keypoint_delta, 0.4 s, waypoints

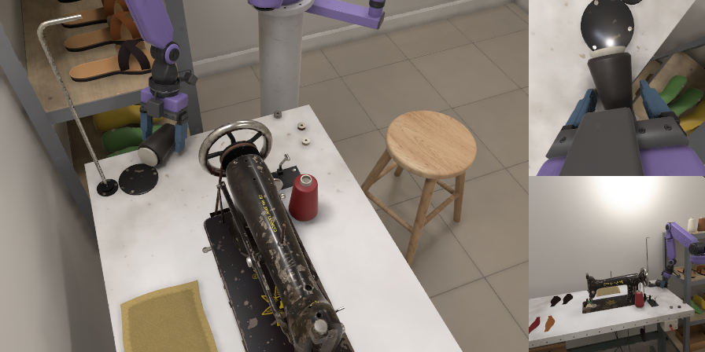R -247 827 770, -14 94 -31, -91 0 41, 80. Camera 851, -1 78 62, 100 1 0

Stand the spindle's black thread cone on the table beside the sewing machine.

R500502500468500514532500485
